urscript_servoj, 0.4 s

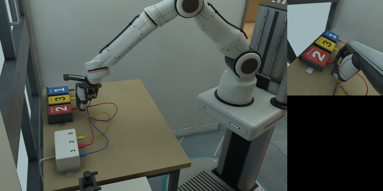R joints 30 42 91 -65 49 111, 597 -436 37, 21 -3 -98, -35 -93 -5, 0, tips 23 56 155, 28 74 157, 9 62 96, -14 59 86, -30 57 78. Torso joints 526. Base. Camera 1056 572 773, -55 -66 -52, -78 62 4
servoj([0.5250, 0.7405, 1.5970, -1.1379, 0.8520, 1.9387])
rq_move(255)
set_thumb([0.023, 0.056, 0.155])
set_index([0.028, 0.074, 0.157])
set_middle([0.009, 0.062, 0.096])
set_ring([-0.014, 0.059, 0.086])
set_little([-0.030, 0.057, 0.078])
set_torso([0.526])
set_base([0.000, 0.000, 0.0000])

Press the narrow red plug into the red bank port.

servoj([0.5232, 0.7347, 1.6041, -1.1415, 0.8468, 1.9453])
set_thumb([0.025, 0.051, 0.155])
set_index([0.027, 0.081, 0.156])
set_middle([0.009, 0.062, 0.104])
set_ring([-0.014, 0.060, 0.090])
set_little([-0.031, 0.058, 0.081])
set_base([0.000, 0.000, -0.0001])
